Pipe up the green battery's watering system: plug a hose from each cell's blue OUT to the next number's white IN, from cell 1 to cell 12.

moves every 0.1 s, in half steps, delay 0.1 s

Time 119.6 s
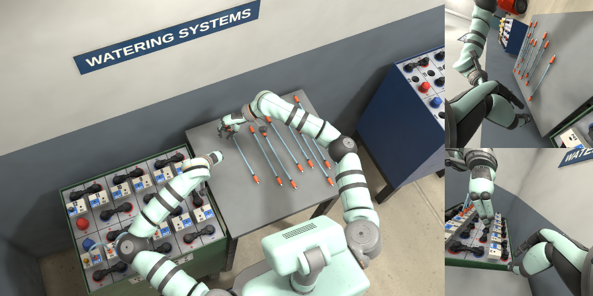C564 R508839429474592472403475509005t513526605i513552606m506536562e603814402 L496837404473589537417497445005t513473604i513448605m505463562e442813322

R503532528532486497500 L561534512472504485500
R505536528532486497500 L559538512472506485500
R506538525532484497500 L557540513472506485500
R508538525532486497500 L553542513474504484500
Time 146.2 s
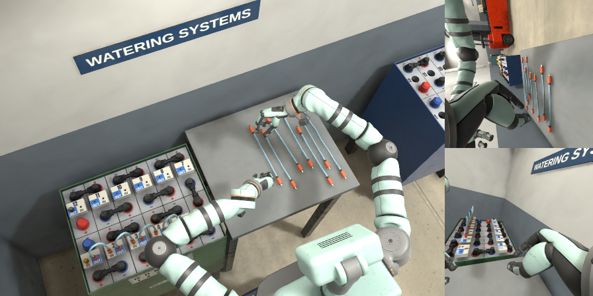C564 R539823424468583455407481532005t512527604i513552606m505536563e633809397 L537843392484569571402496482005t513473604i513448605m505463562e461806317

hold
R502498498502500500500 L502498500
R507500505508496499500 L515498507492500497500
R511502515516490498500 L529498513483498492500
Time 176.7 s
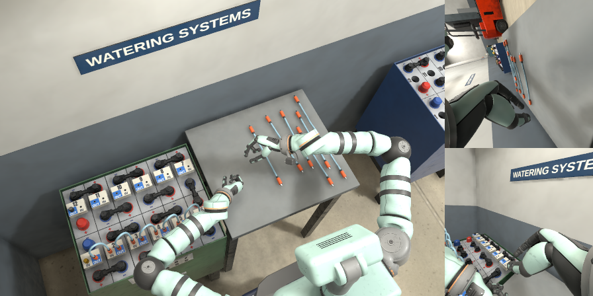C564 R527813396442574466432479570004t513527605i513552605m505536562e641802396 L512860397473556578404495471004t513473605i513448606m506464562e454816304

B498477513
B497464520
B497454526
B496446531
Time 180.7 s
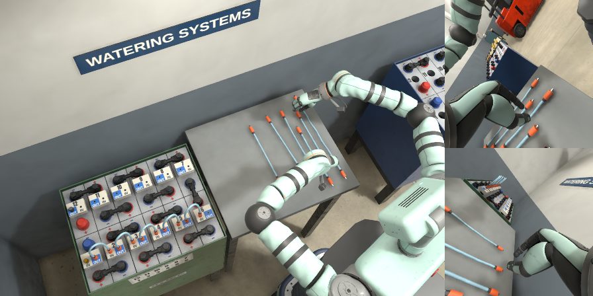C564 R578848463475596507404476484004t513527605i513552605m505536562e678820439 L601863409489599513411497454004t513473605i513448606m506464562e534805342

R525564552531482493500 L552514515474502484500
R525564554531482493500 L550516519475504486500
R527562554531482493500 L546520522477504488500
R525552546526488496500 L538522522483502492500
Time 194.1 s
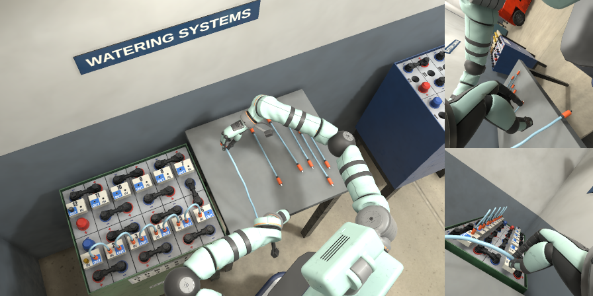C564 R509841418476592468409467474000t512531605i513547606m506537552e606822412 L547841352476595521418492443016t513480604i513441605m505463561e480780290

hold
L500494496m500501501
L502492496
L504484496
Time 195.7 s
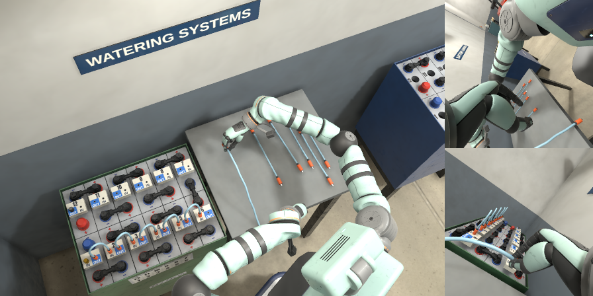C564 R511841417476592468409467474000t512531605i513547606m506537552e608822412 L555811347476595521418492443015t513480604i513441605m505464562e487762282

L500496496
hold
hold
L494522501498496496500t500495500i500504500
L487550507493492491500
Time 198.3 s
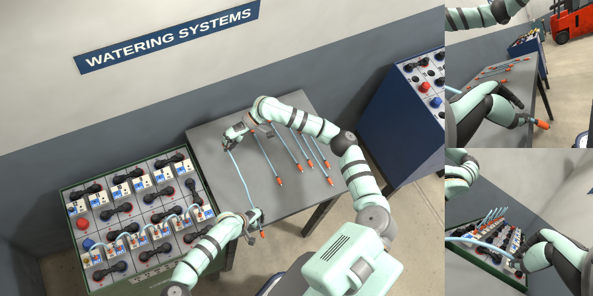C564 R510841417476592468409467474000t512531605i513547606m506537552e608822412 L540875359534593486449506414005t513473605i513448606m505464562e473818286

L519530488504500502500
L517528490504500502500
L509520493
L504512496502500502500
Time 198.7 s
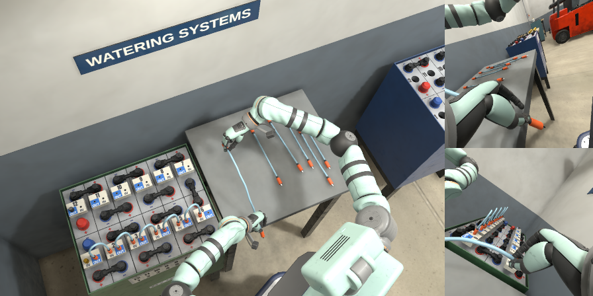C564 R510841417476592468409467474000t512531605i513547606m506537552e608822412 L543881357533594488448507415005t513473605i513448606m505464562e474821287

L502506498
hold
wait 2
Lt500494500i500506500
hold
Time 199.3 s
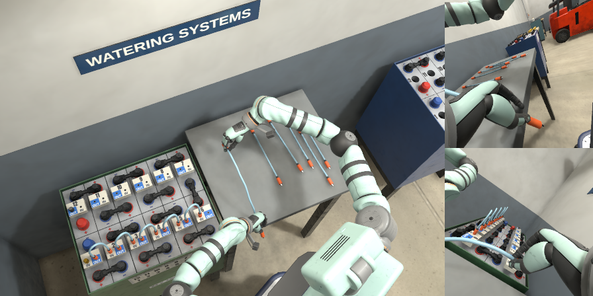C564 R510841417476592468409467474000t512531605i513547606m506537552e608822412 L543882357533594488448507415004t512473605i513448606m505464562e474822287

Lt500494500i501506500
Lt500494499i501506499
Lt501497499i501504499
Lt501492497i502509497m500500498
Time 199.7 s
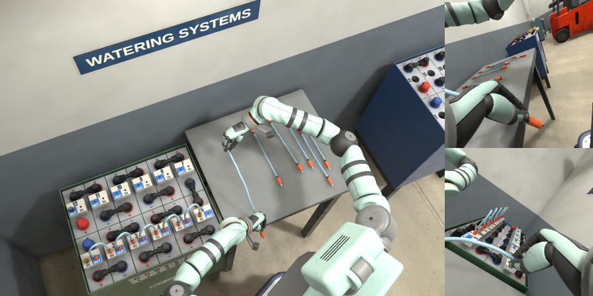C564 R510841417476592468409467474000t512531605i513547606m506537552e608822412 L543882357533594488448507415000t513466605i514455606m505464562e474822287

Lt502486494i503515493m500500497
Lt501493497i501508497
Lt500497499i500503499m500500497
Lt500498499i500502499m500500497
L502496496
L502494496
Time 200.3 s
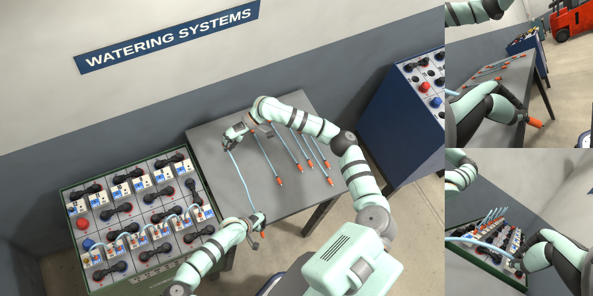C564 R510841417476592468409467474000t512531605i513547606m506537552e608822412 L543882357533594488448507415000t512466604i514456605m505463558e474822287

L500492498
L500490498
hold
hold
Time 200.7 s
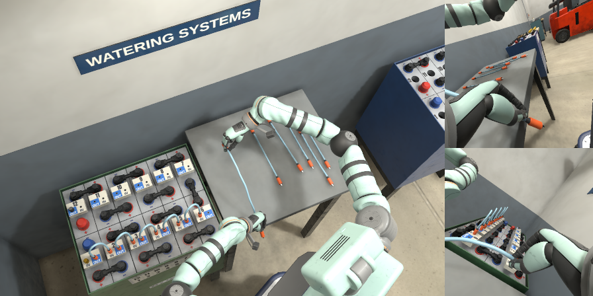C564 R510841417476592468409467474000t512531605i513547606m506537552e608822412 L543881357533594489448507415000t512466604i514456605m505463557e474821287

hold
L502502496t501499500i501501500
L502508496t501503500i500497500m500500502
Lt500507500i499493500m500500505
L500498498t500508500i499492500
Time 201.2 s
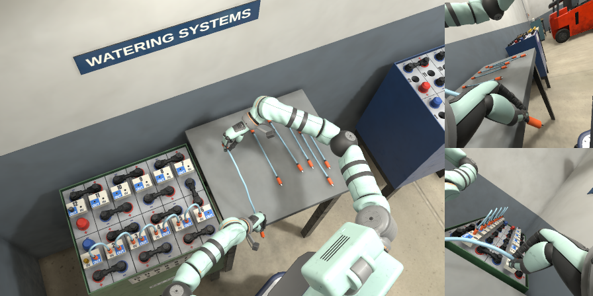C564 R510841417476592468409467474000t512531605i513547606m506537552e608822412 L543883357532594488448507415000t513467604i514455605m505464558e474822287

L498486500m500500502
L494474501t500503501i499497501m500500501
L490466501
L488464503
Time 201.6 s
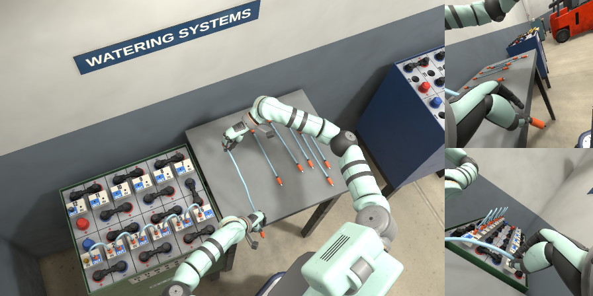C564 R510841417476592468409467474000t512531605i513547606m506537552e608822412 L542879358532594488448507415006t513474604i513448606m505464562e474820287

L490472501t500499500
L494484499
hold
hold
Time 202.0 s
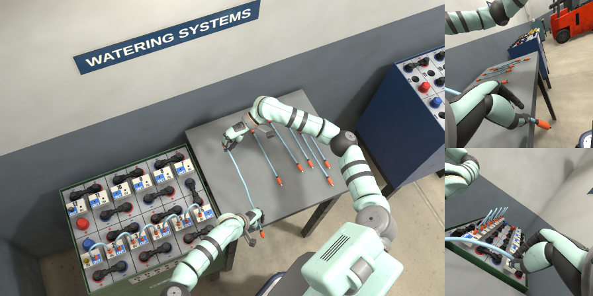C564 R510841417476592468409467474000t512531605i513547606m506537552e608822412 L540875358532594488448507415005t513473605i513448606m506464562e473817286

hold
L512516495e505504510
L521532492e507512513
L517530492e507518509
L509522493e506518503
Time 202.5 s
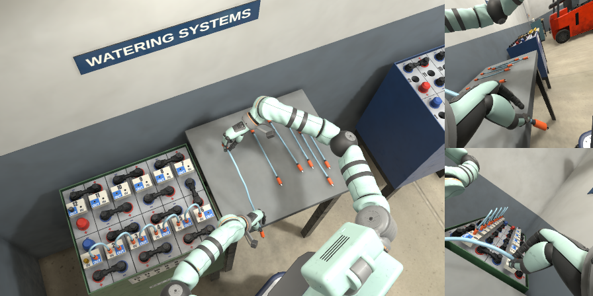C564 R510841417476592468409467474000t512531605i513547606m506537552e608822412 L542880358533594488448507415005t513473605i513448606m506464562e474819288

L504512496e504514502
L502506496e502510502
Le502506502
L502498498
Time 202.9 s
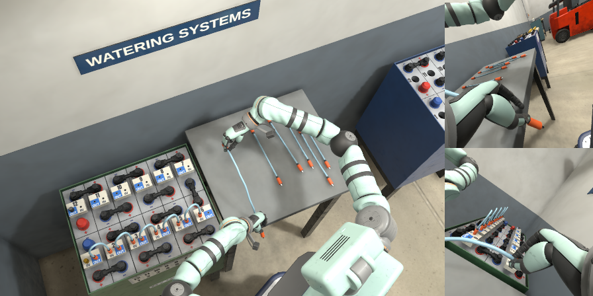C564 R511841416476592468409467474000t512531605i513547606m506537552e608822412 L543882358533594488448507415005t513473605i513448606m506464562e474821288

hold
hold
Lt500497500i500504500
Lt500495500i501507500
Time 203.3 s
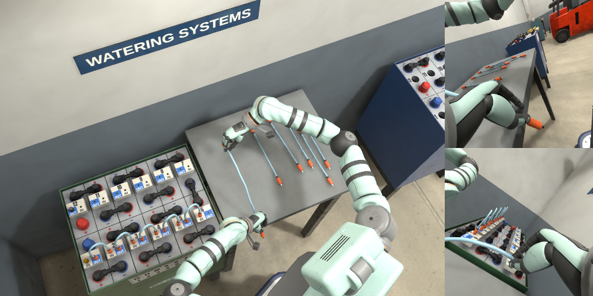C564 R511841417476592468409467474000t512531605i513547606m506537552e608822412 L543883358533594488448507415005t513473605i513448606m506464562e474821288

Lt500495500
Lt500495500i501507499
Lt500495500
Lt500495500
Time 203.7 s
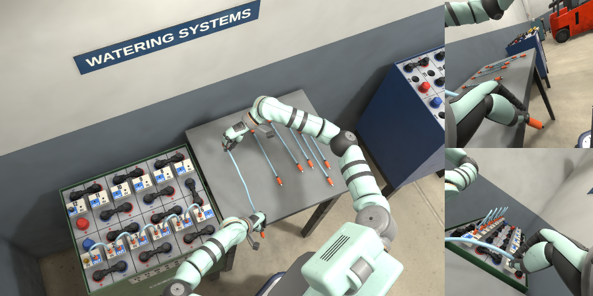C564 R510841417476592468409467474000t512531605i513547606m506537552e608822412 L543883358533594488448507415000t513468605i514455606m506464562e474821288

Lt500496498i501505498
Lt501490496i502511496m500500498
Lt501495498i501506498m500500497
hold
Lm500500497
Lt501496499i501504499
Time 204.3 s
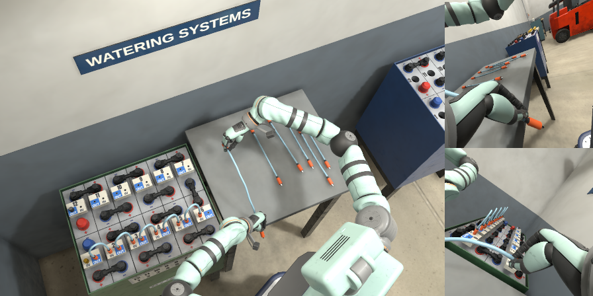C564 R510841417476592468409467474000t512531605i513547606m506537552e608822412 L543883358533594488448507415000t513466604i514457605m506464559e474821288

L500494496
L500490496
L502490498
Lt500496498
hold
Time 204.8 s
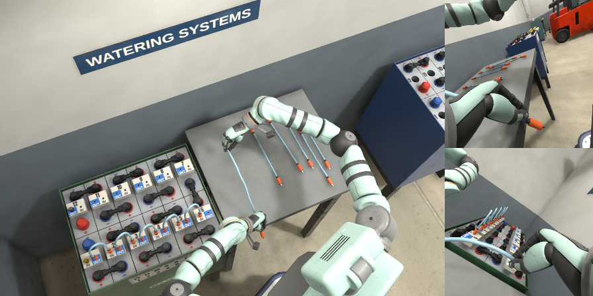C564 R510841417476592468409467474000t512531605i513547606m506537552e608822412 L543881358533594488448507415000t513466605i515457605m506464558e474820288

hold
L500502496t500497499i500502499
L500508496t500502500i499497500m500500502
Lt500506500i498491501m500500504
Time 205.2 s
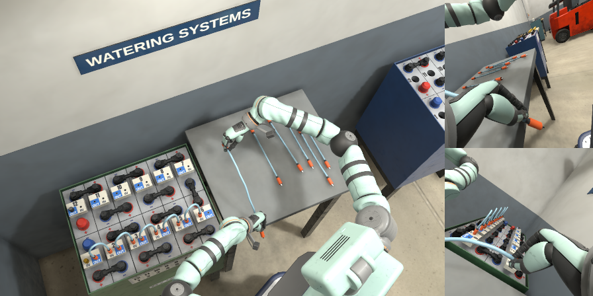C564 R510841417476592468409467474000t512531605i513547606m506537552e608822412 L543883358533594488448507415000t512467604i515458605m506464558e474821288

L502498498t500507500i498488501m500500505
L498486498i499490500
L492474501
L488466501t500501500
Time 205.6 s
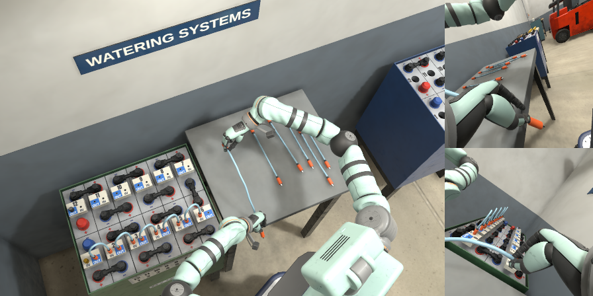C564 R510841417476592468409467474000t512531605i513547606m506537552e608822412 L542880358532594488448507415005t512474604i513450606m506464563e474819288

L488462501
L490472501
L494484501
L498492498t500499500
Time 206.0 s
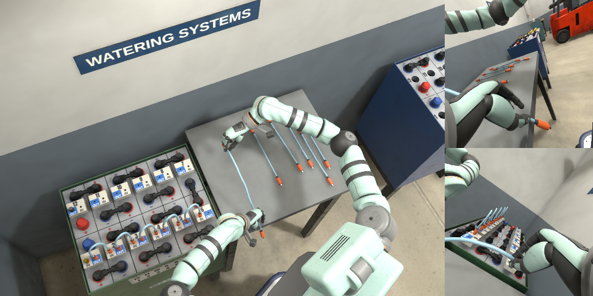C564 R510841417476592468409467474000t512531605i513547606m506537552e608822412 L540875359532594489448507415006t512474604i513447605m506464563e473817287

hold
hold
L511516493498498498500
L519534488498496496500
L515532491498496496500
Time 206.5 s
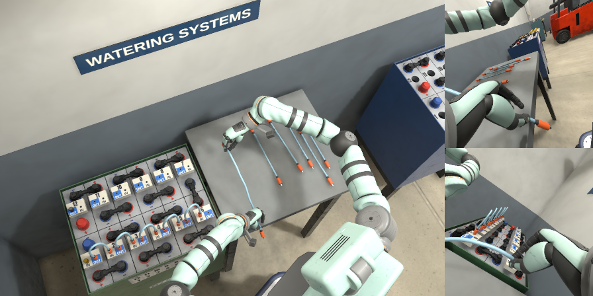C564 R510841417476592468409467474000t512531605i513547606m506537552e608822412 L541876358533594488449507414005t512473604i513447605m506464563e473817287

L509522493498496498500
L506514495
L504508498
hold
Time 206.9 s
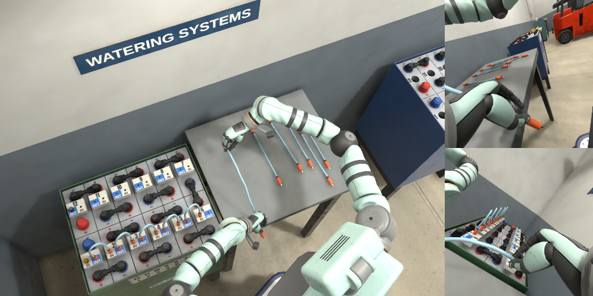C564 R510841417476592468409467474000t512531605i513547606m506537552e608822412 L543883357535593487451507413005t512473604i513447605m506464563e474821287

hold
Li499500500
hold
Lt501498500i500502500
Lt500496500i500504500
hold
Lt500496500i500504500
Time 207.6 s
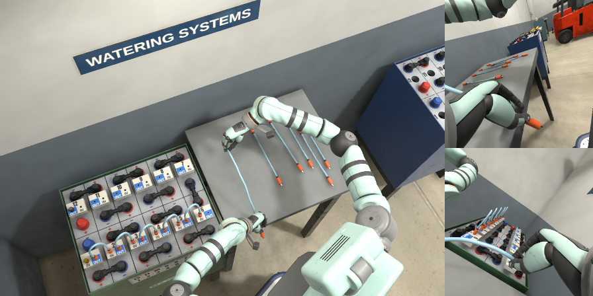C564 R510841417476592468409467474000t512531605i513547606m506537552e608822412 L543883357535593487451507413003t513472604i513449605m506464563e474821287

Lt500496500i500504500
Lt500496500i500505500
Lt500496500i501505499
Lt500496500i501504499
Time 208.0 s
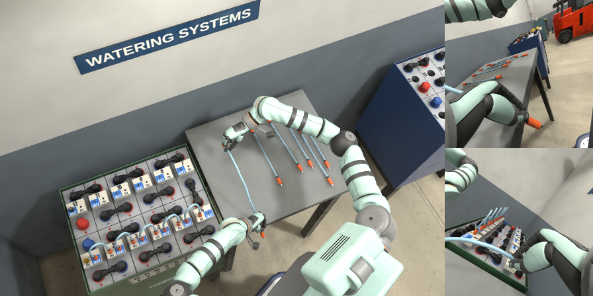C564 R510841417476592468409467474000t512531605i513547606m506537552e608822412 L543883357535593487451507413000t513467604i514454606m506464563e474821287

Lt501496498i501506498m500500499
Lt501495498m500500497
Lt500497499
Lm500500497
Lm500500497
Li501504499
hold
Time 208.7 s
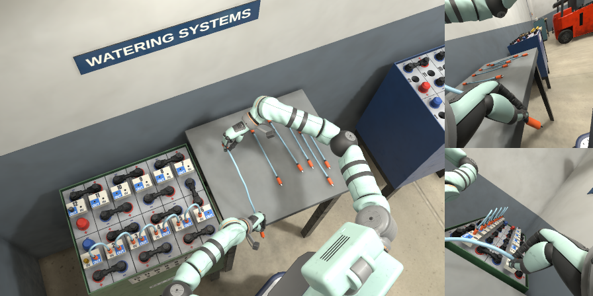C564 R510841417476592468409467474000t512531605i513547606m506537552e608822412 L543883357535593487451507413000t513466605i514457605m506463558e474821287

hold
L500494496t500496499
L500492496
L502490498
hold
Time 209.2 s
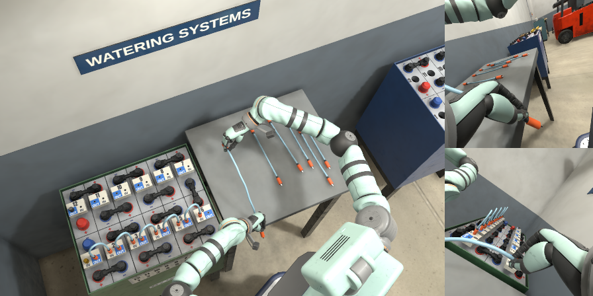C564 R510841417476592468409467474000t512531605i513547606m506537552e608822412 L543882357535593487451507413000t512466605i514457605m506463558e474821287

hold
hold
L500504496t500497499i500503499
L500508496t500501499i499498500m500500502
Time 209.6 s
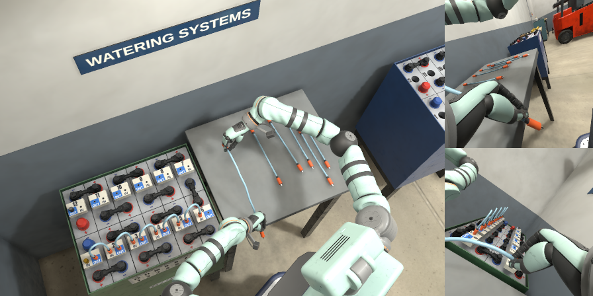C564 R510841417476592468409467474000t512531605i513547606m506537552e608822412 L543882357535593487451507413000t512466605i514457605m506463558e474821287

L502504498t500506499i499492500m500500504
L502498498t500508500i499491500m500500505
L498486498t500506500
L492474501
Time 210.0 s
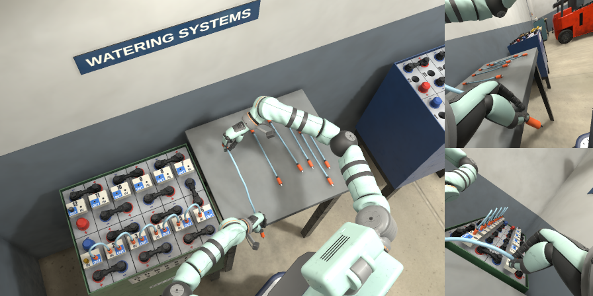C564 R510841417476592468409467474000t512531605i513547606m506537552e608822412 L543883357535593487451507413002t512472604i513450605m506464562e474822287

L488464501
L486462501
L488472501
L494484501
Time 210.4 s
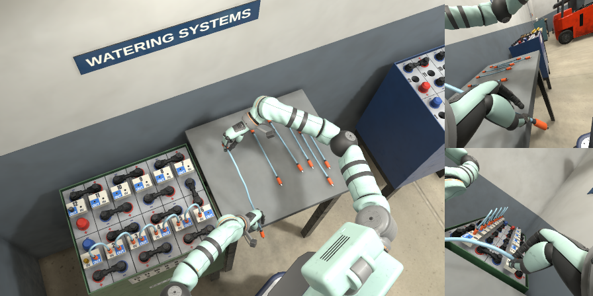C564 R510841417476592468409467474000t512531605i513547606m506537552e608822412 L540876358535593487451507413005t512473604i513448605m506463563e473818286

L498492498
L500496498
hold
hold
R500488498 L490492503
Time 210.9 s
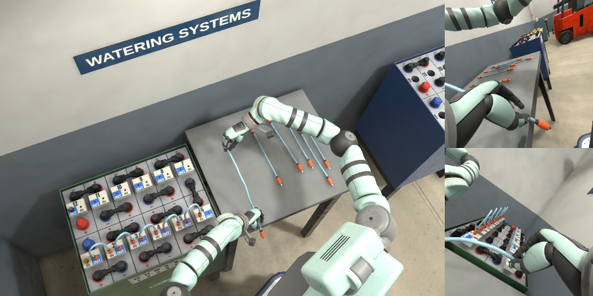C564 R510841417476592468409467474000t512531605i513547606m506537552e608822412 L540875359535593487451507413005t512473604i513448606m506463563e472817286

R500480498 L479486510500498500500
R496476498496504496500 L469480517
R492476499489508493500 L462478522500498500500
R486484499483514490500 L456476524i500501500
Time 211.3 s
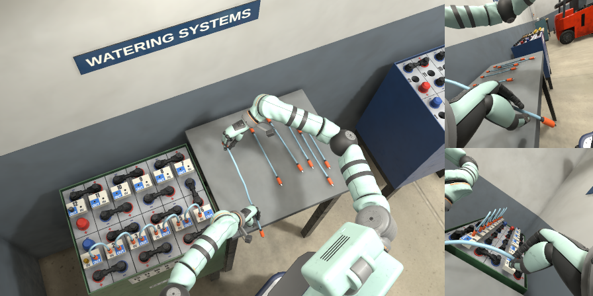C564 R510838417476591467409468476000t512531605i513547606m506537552e607820412 L535873361535593488452507412005t512473604i513448606m506463563e472817285

R482490502479518488500 L454474525502496500500
R482494504475520486500 L456476524
R480498502473522487500 L458478522500498500500
R480504502473522489500 L462478522500498500500
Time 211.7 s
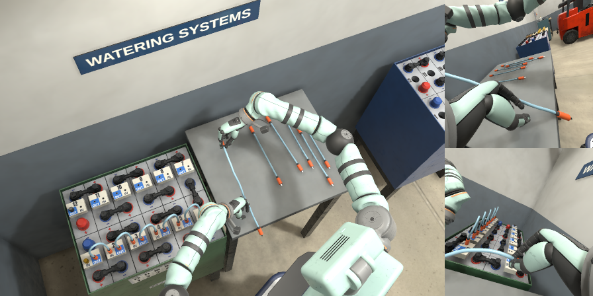C564 R506836418480586453403475495000t512531605i513547606m506537552e602818411 L524867368536593489454507412005t512473604i513449606m506463563e472817285

R480508504473522491500 L464478520500496500500
R480510504473522493500 L466480519
R480510502473520493500 L466478519e505492514
R480512502471520493500 L464478520500498502500
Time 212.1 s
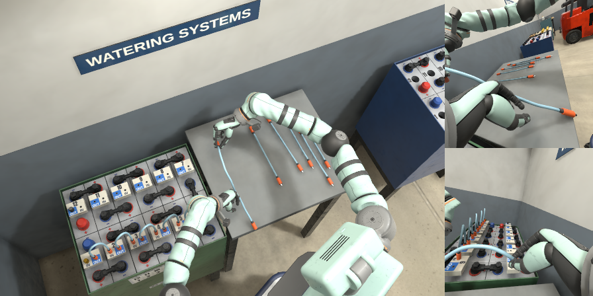C564 R501839418477576439403483516000t512531605i513547606m506537552e598819410 L516863373536592489455507411004t512473604i513449605m506463563e473816287

R478514502471522495500 L462478520i499499500
R478512502471522495500 L462478522500498500500
R478512502472520497500t504527487i505473486m500500501 L462478522502496500500
R478512502472520499500t504525489i505475488 L460476522
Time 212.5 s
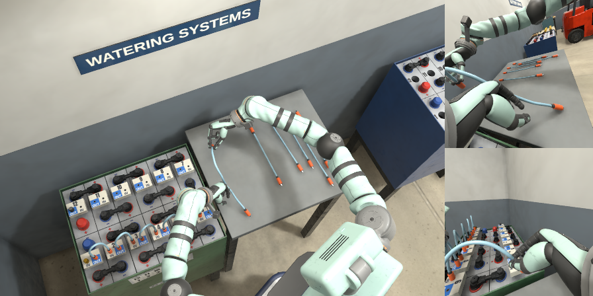C564 R496842419470562428406494533000t512531605i513547606m506537552e595823409 L507859378536593489457507410005t512473604i513448606m506463563e474815290

R478512500472520499500 L456474524500496502500
R482508500476518500500 L460476524
R486504499482514500500e485522487 L468480517500498500500e521506528
L483486508
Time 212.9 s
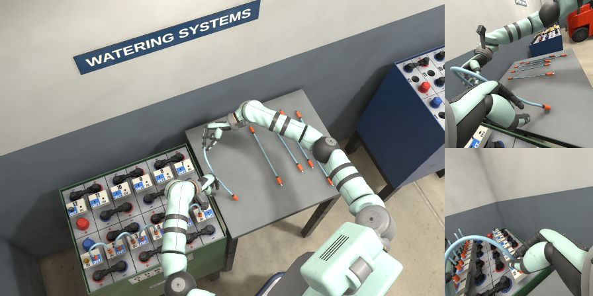C564 R491844420461549422411501545000t512531605i513547606m506537552e593825408 L499855383536593490458507409005t512473604i513448606m506463563e477814294

R500498496498502500500 L496496500
hold
hold
Li500500499 B501501500
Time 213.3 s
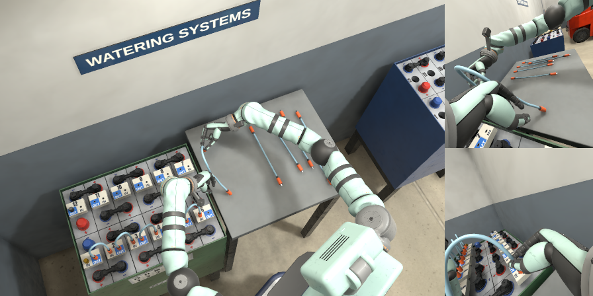C564 R490844420458545421412504548000t512531605i513547606m506537552e592827407 L496854385537593490459507409005t512473604i513448606m506463563e478814296

B506507502
B514517505
B519523507
B518521506
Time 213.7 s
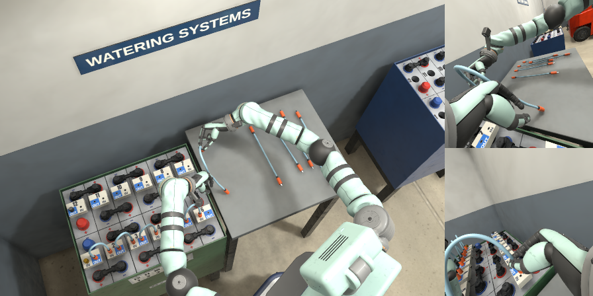C564 R486844419459545421412503548000t512531605i513547606m506537552e587827406 L493853384536593491459506409004t512473604i513449604m506463563e474815295

Li499499501 B510512504
hold
hold
hold
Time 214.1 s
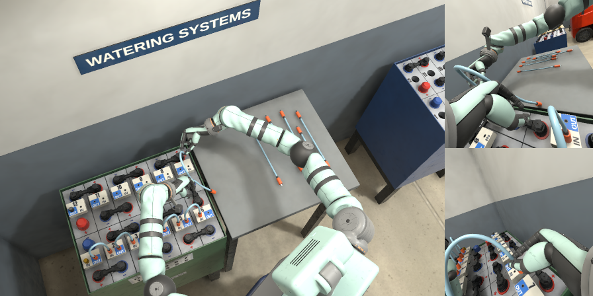C564 R472845416461546420411504546000t512531605i513547606m506537553e578827405 L480855381538592491461507408005t512473604i513448605m506463563e466814292

L500498498
hold
hold
hold
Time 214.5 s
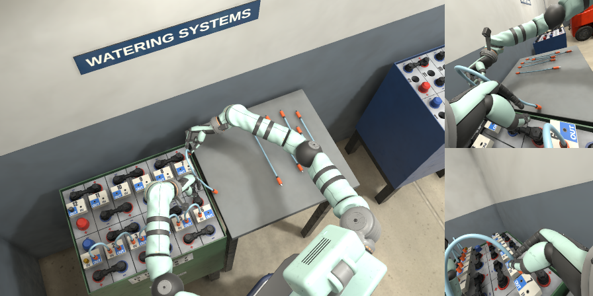C564 R476844417460545420412503546000t512531605i513547606m506537553e578827405 L483854381537593491461507408005t512473604i513448606m506463563e466815292

hold
hold
hold
hold
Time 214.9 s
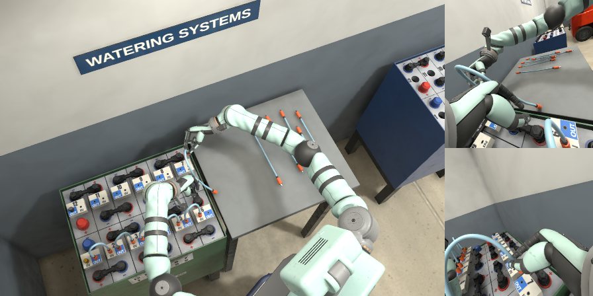C564 R476844417460545420411503546000t512531605i513547606m506537553e578827405 L483854381536593491461507408005t512473604i513448606m506463563e466814292

hold
hold
hold
R497520486500502500500 L501496494
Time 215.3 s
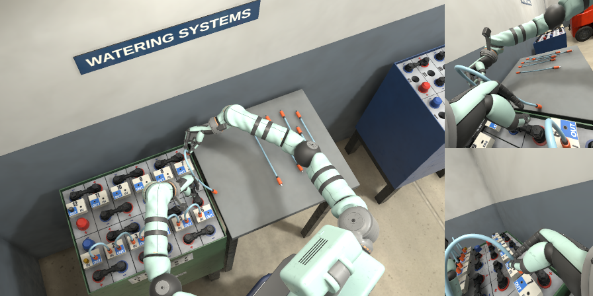C564 R475845417460545420411504546000t512531605i513547606m506537553e578827405 L482854381537593491461507408005t512473604i513448606m506463563e466814292

R492544477500504500500 L499496492i500501500
R492556481 L497496492
R497560486 L497496492
R501550492500502500500
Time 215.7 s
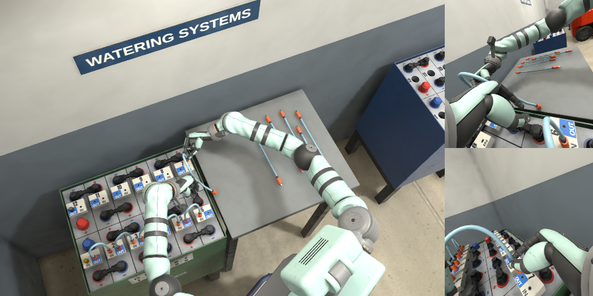C564 R474853414459545421412504548000t512531605i513547606m506537553e578832403 L482854380537593491461507408005t512473604i513449606m506463563e466814291

R501532494
R502518496
R502508496 Li500499499
hold
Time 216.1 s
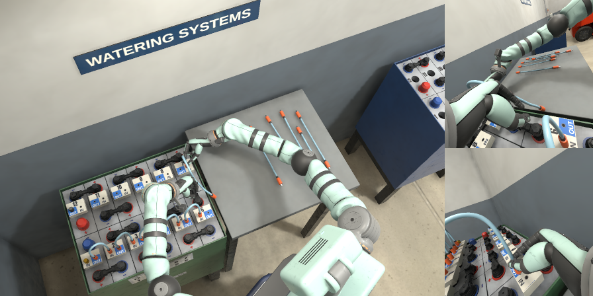C564 R473862413458545421413504549000t512531605i513547606m506537553e577837401 L482854380537593491461507408004t512473604i513449605m506463563e466814291

hold
hold
hold
R504496502 Li499499501
